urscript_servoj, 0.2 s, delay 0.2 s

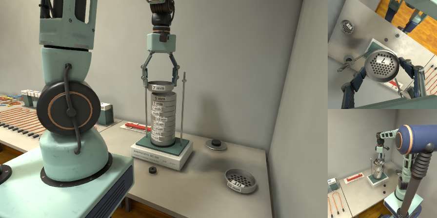R joints 42 5 36 107 -3 70 -46, 423 -52 343, -1 1 -100, -65 76 1, 108. Torso joints 344. Base. Camera -240 -299 465, 90 31 -31, 33 -94 2
servoj([0.7308, 0.0842, 0.6286, 1.8673, -0.0445, 1.2143, -0.8020])
rq_move(56)
set_torso([0.344])
set_base([0.000, 0.000, 0.0000])

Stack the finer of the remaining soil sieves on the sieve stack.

servoj([0.7394, 0.2136, 0.6999, 1.7872, -0.1425, 1.1936, -0.6793])
rq_move(80)
set_torso([0.345])
